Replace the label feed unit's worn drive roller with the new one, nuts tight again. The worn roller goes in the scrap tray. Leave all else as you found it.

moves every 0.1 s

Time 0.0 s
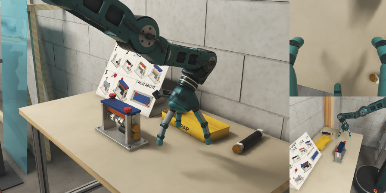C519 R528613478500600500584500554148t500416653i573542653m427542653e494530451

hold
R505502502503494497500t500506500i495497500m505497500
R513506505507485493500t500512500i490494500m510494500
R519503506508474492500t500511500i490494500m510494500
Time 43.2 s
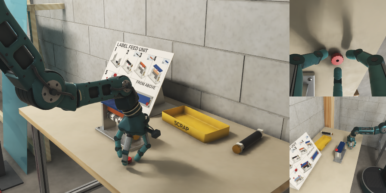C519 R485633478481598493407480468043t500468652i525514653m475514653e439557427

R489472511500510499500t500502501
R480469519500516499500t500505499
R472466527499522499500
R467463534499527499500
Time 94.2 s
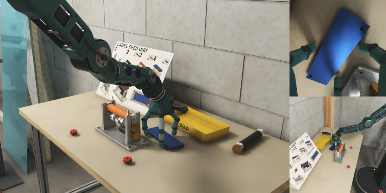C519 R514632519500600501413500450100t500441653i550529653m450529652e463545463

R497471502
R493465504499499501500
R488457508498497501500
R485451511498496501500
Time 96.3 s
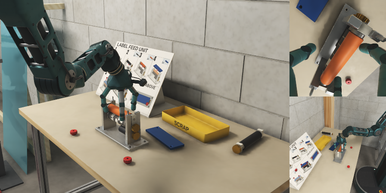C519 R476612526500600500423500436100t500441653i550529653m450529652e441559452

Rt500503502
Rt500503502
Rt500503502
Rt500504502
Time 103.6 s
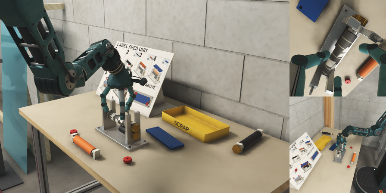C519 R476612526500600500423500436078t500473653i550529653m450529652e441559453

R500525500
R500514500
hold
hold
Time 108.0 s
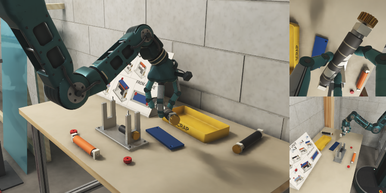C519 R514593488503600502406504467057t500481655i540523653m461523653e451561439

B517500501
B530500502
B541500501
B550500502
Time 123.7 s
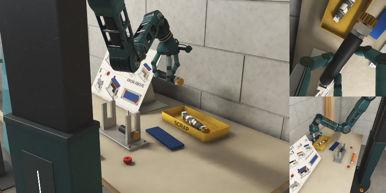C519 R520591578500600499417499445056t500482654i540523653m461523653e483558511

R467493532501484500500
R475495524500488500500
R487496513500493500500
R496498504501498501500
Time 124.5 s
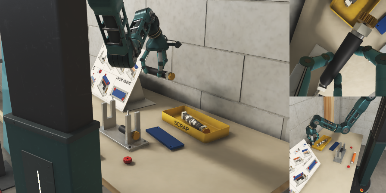C519 R511590586499600499426499433056t500482654i540523653m461523653e480556517

B483500499
B469500497
B458500496
B449500496
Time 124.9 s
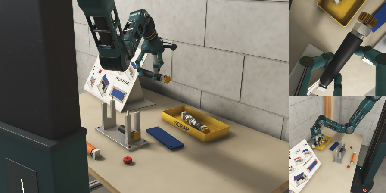C519 R505590575499600499425499434056t500482654i540523653m461523653e474556507

B442500495
B436500494
B434501494
B434501494
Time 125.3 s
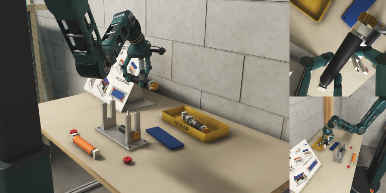C519 R492590551499600499424499435056t500482654i540523653m461523653e461556485

B437500496
B443500498
B451500497
B461500496
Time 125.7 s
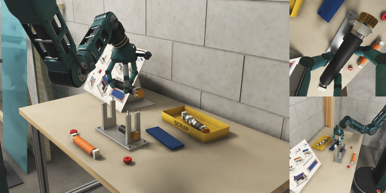C519 R479589531500600500423499436056t500482654i540523653m461523653e447556464

B473500498
B485500499
hold
hold
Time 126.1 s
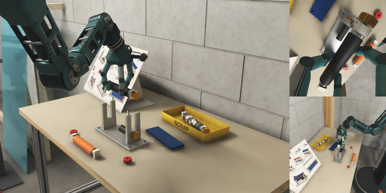C519 R477589526500600499423499436056t500482654i540523653m461523653e443556458

hold
hold
hold
hold
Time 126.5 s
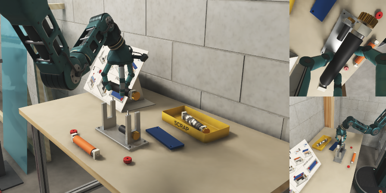C519 R477590527499600499423499436056t500482654i540523653m461523653e443556458

hold
hold
hold
R499511499502500502500
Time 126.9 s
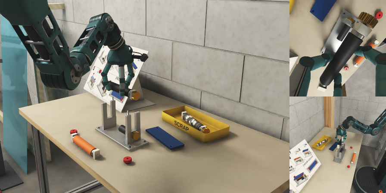C519 R477590527499600500423499436056t500482654i540523653m461523653e443556458

R498522497504499503500
R499526496503499503500
R500522498502499502500
R500514500
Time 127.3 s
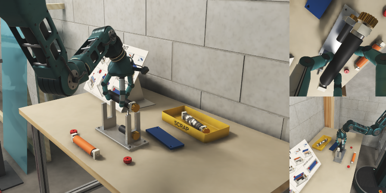C519 R476600526495600503424498435056t500482654i540523653m461523653e443559453

R499505501501500500500
hold
hold
R500499499
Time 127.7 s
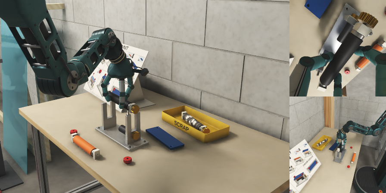C519 R476601526495600504424499435056t500482654i540523653m461523653e442559453

R501501499
R501504499
R500506499
R500507500
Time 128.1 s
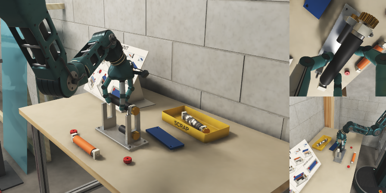C519 R476603526495600504424499435056t500482654i540523653m461523653e442559452

R500507500
R501507499
R502506498
R501506499499500500500
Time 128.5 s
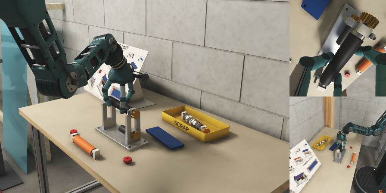C519 R477606525495600504424499435056t500482654i539523653m461522652e442560451

R500506500498500499500
R499507501497499497500
R499509501497499496500
R499512501
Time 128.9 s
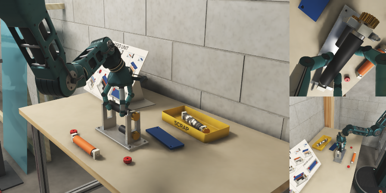C519 R477609526499600500424499435056t500482654i539523653m461522652e442559453

R500515501498500499500m504498499
R500517500
R500516500
R501513500i496498499
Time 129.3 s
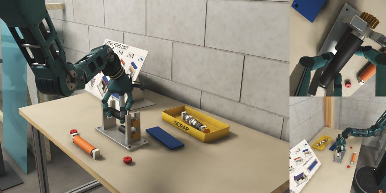C519 R476616526500600498424499435056t500482654i539523653m461522652e441559453

R500510500
R500507500
R500504500
hold
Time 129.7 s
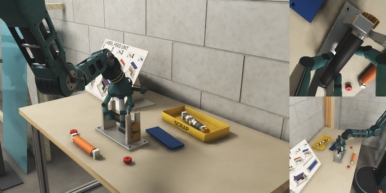C519 R477619526500600498424499435056t500482654i540523652m461522652e441559453

hold
R500500500
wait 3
Rt500497499i507504500m493504500
hold
Rt500497499
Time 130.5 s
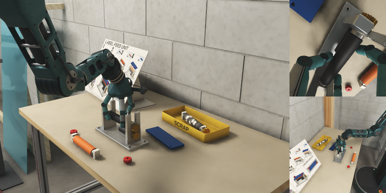C519 R477619526500600498424499435066t500479654i545526652m456525652e441559453

Rt500497499i507504500m493504500
R500500500t500496499
Rt500496499
Rt500495500i501501500
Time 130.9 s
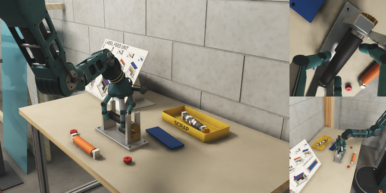C519 R477619526500600498424499435076t500475652i550529653m451528652e441559453

hold
hold
hold
R500489500
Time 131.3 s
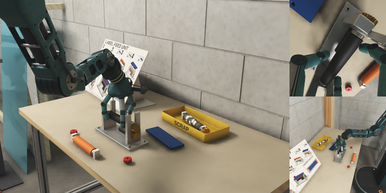C519 R477619526500600498424499435079t500472653i550529653m451529652e441559453

R500477500
R500469500
R500466499
R500465500
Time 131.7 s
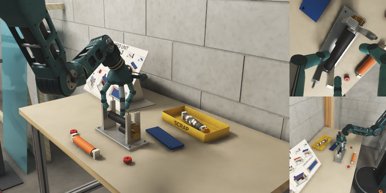C519 R477605526500600499424499435079t500472653i550529653m451529652e442559453

R498466499
R488473490500500499500
R476483480501501499500
R465497471501501499500
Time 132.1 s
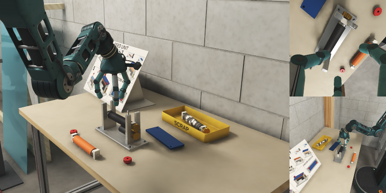C519 R470596520501600500423501436079t500472653i550529653m451529652e439560451

R460508467501501499500
R462524468
R467536472499500501500
R472542476499500502500
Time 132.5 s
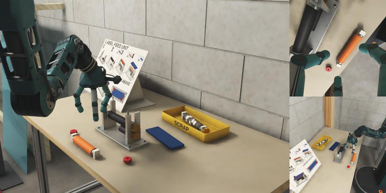C519 R454607507501600500423501436079t500472653i550529653m451529652e432566435

R476541480
R481535484
R485527487
R491514492500499501500
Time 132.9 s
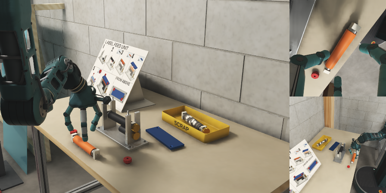C519 R447620501501600500423501436079t500472653i550529653m451529652e429567424

R497505497
hold
hold
R500509501500501500500
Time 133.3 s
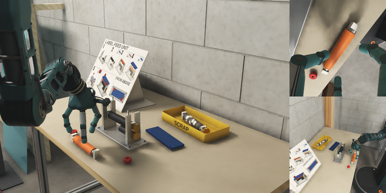C519 R447621501500600500423500436079t500472653i550529653m451529652e429568423

R500517501
R500521500500501500500
R500520500
R500519500
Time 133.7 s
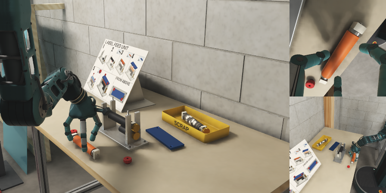C519 R447629501500600500423500437079t500472653i550529653m451529652e429567424

R500516501
R500509500
hold
hold
R500500500
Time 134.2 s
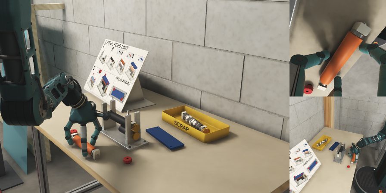C519 R447633501500600500423500437079t500472653i550529653m451529652e429567424

Rt500504501i493496500m507496500
hold
Ri493496500m507496500
Rt500504501i494496500m506497500
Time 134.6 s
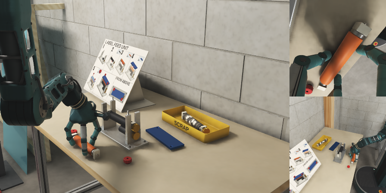C519 R447633501500600500423500437066t500476654i543525653m457525652e429567424

Rt500504501i494497500m505497500
Rt500505500
Rt500506499
Rt500507498i497498500m503498500
Rt500508498i496497499m504497500
Rt500508497i494497499m505497500
Rt500509497i494496499m506497500
Rt500510496m506497499
Rt500511496
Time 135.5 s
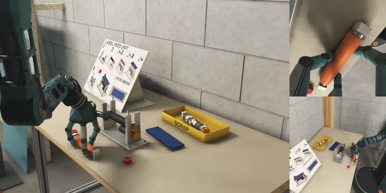C519 R447633501500600500423500437057t500481655i539523653m461523653e429567424

hold
R500497500
R500492500
R501484501
R502477502
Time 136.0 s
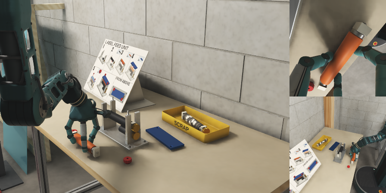C519 R447630501500600500423500437056t500481655i539523653m461523653e429567424

R507469506
R514462512500501501500
R522455519
R527450524501501500500
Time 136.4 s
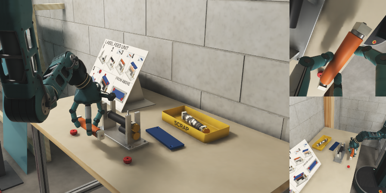C519 R452614506499600501422500437056t500481655i539523653m461523653e431567430

R531450527501501500500
R534454528
R537465530501500501500
R538479530502499501500
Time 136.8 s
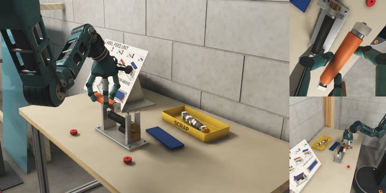C519 R466596518498600502422500438056t500481655i539523653m461523653e437562447

R531494525503499502500
R522507517503499503500
R511516508
R503519502501499500500
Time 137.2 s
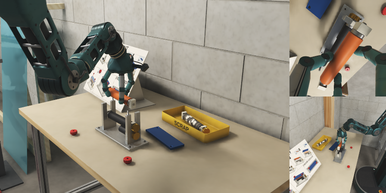C519 R477597526495600505422499437056t500481655i539523653m461523653e443559453

R498513499
hold
hold
hold
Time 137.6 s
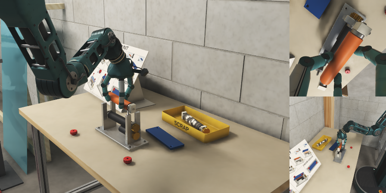C519 R476600526495600505423500436056t500481655i539523653m461523653e442560452

R501500501
R501502501
R500504501
R499506500
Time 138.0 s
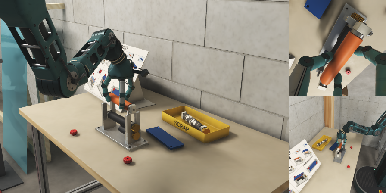C519 R476602526495600505423500436056t500481655i539523653m461523653e442559452

R500507500
R500507499
R501506499
R501506498
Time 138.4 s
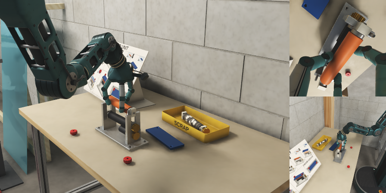C519 R476605526495600505423500436056t500481655i539523653m461523653e442560451

R501506499
R500506500499500499500
R500508501497500498500
R499509501496500497500
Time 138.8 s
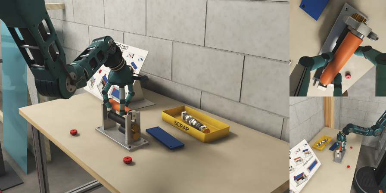C519 R477608526497600503423499436056t500481655i539523652m461523653e442560451

R499508501497500497500
R500507500
R500505500
R500503500
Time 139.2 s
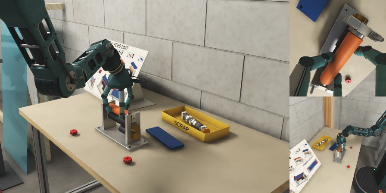C519 R476611526499600501423500436056t500481655i539523652m461523653e441559452

R500501500
hold
hold
R500500500499500500500t500497499i507504500m493504500
hold
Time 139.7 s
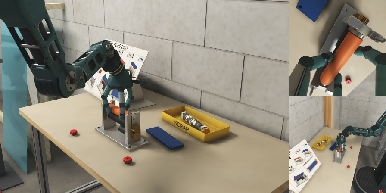C519 R476611526499600500423499436058t500481655i540523653m460523653e441559452

Rt500497499
Rt500497499i507504500m493504500
Rt500497499i506503500m494503500
Rt500496499i504502500m496502500
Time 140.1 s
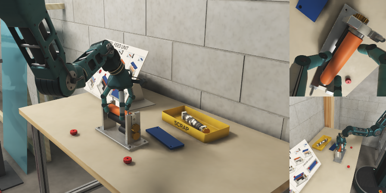C519 R476611526499600500423499436074t500477653i549528653m452528653e441559453

Rt500495500
hold
Rt500498500
hold
Rt500501500
hold
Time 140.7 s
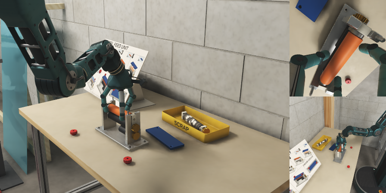C519 R476611526499600500423499436079t500472653i550529653m450529653e441559453

R500498500t500485500i490494500m510494500
R500488500t500476500i494497500m506497500
R500477500t500473500i501500500m499500500
R500471500t500480499i508505500m492505500
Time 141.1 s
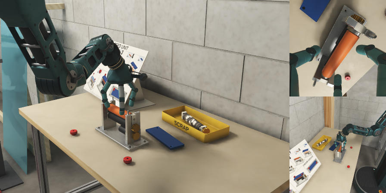C519 R476605526499600500423500436089t500448653i546527653m454527653e441559453

R502470500
R515475499500502501500
R530483498499505501500
R546492496498507501500
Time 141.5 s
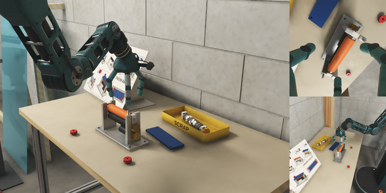C519 R485596525498600499420498440103t500440652i552530653m448530653e445557456

R555500495498507501500
R554517494499507500500
R547533492501506499500
R536544490501504498500
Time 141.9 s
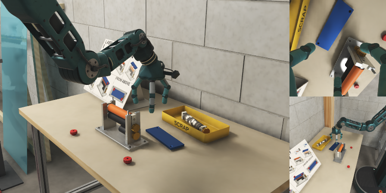C519 R504603523497600498415497447103t500440652i552530653m448530653e455552459

R526547490501502498500
R517543492502501498500
R513534494502501498500
R507520497
